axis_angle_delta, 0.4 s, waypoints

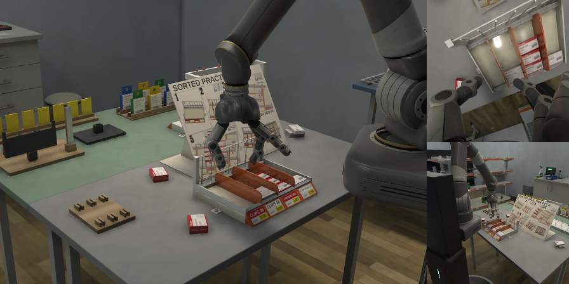R 452 20 139, -5 -5 -100, -75 -66 6, 65, tips 0 -45 176, 30 125 157, 0 44 178, -30 125 157. Base. Camera 20 1178 680, 37 -85 -37, -91 -41 3

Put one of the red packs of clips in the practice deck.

position: 2.4 9.7 0.0; rotation: 0.13 0.20 0.97 47.2; gripper: 6.6; thumb: 0.0 0.0 0.0; index: 0.0 -0.1 0.1; middle: 0.0 0.0 0.0; ring: 0.0 -0.1 0.1
base: 0.0 0.0 0.0
